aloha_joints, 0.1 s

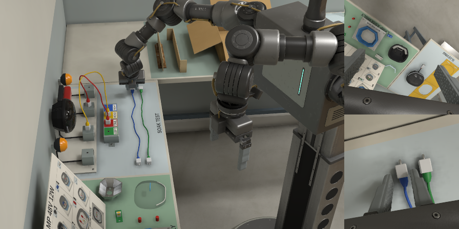R joints 67 68 -110 70 -62 -21 31, 341 -727 35, -19 -45 -87, -92 39 0, 28. L joints 144 20 -135 84 -78 51 139, 540 275 538, 0 0 -100, 0 100 0, 110. Torso joints 857. Base. Camera 1126 1038 1397, -38 -68 -62, -87 48 1
[2.510, 0.349, -2.349, 1.464, -1.353, 0.891, 2.429, 1.00, 1.163, 1.179, -1.919, 1.219, -1.084, -0.359, 0.536, 0.25, 0.857, 0.000, 0.000, 0.000]

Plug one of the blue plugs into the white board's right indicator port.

[2.511, 0.350, -2.348, 1.466, -1.353, 0.890, 2.430, 1.00, 1.125, 1.165, -1.922, 1.173, -1.038, -0.341, 0.512, 0.25, 0.857, 0.000, 0.000, 0.000]
